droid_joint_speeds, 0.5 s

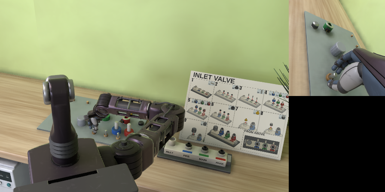R joints 80 56 -86 109 55 -63 52, 538 -182 38, 0 0 -100, 99 16 0, 21, tips 13 23 104, 20 56 105, 5 56 105, -8 34 56, -18 33 50. Torso joints 659. Base. Camera -581 62 877, 79 -33 -51, -36 -93 5

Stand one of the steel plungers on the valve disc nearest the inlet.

[0.00, -0.01, 0.00, -0.01, 0.00, -0.01, 0.01, 0.86, 0.000, 0.010, 0.000, 0.000, -0.008, 0.000, 0.000, -0.008, 0.000, 0.000, 0.000, 0.000, 0.000, 0.000, 0.000, 0.000, 0.000, 0.000, 0.000]
